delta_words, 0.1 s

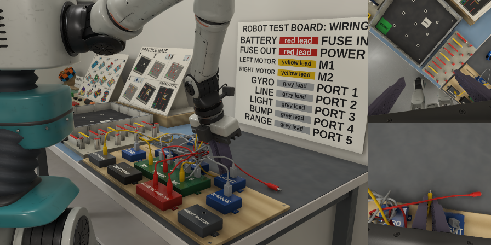R 110 346 825, 27 94 22, 62 0 -79, 11. L -353 33 1165, 0 100 0, 100 0 -4, 128. Base. Camera 364, 0 25 97, 100 0 0

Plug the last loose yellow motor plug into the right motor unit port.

R right 0 tipaway 0 close 11 L right 0
